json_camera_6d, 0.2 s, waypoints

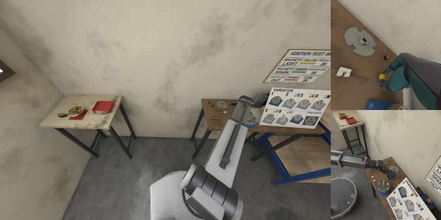R 628 0 976, 23 71 67, 37 -70 62, 0, tips 15 34 122, 16 63 122, 7 33 76, -8 29 69, -17 31 61. Base. Camera 760, 0 -66 -75
{"arm": {"position": [0.628, 0.000, 0.976], "rotation": [-0.902, -0.104, 0.420, 0.367, -0.698, 0.615], "gripper": 0.000, "thumb": [0.015, 0.034, 0.122], "index": [0.016, 0.063, 0.122], "middle": [0.007, 0.033, 0.076], "ring": [-0.008, 0.029, 0.069], "little": [-0.017, 0.031, 0.061]}, "base": [0.000, 0.000, 0.000]}

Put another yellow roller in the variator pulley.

{"arm": {"position": [0.629, 0.001, 0.975], "rotation": [-0.926, -0.344, 0.158, 0.365, -0.699, 0.615], "gripper": 0.000, "thumb": [0.016, 0.040, 0.120], "index": [0.017, 0.058, 0.121], "middle": [0.007, 0.033, 0.077], "ring": [-0.008, 0.029, 0.067], "little": [-0.017, 0.031, 0.061]}, "base": [0.000, 0.001, 0.000]}
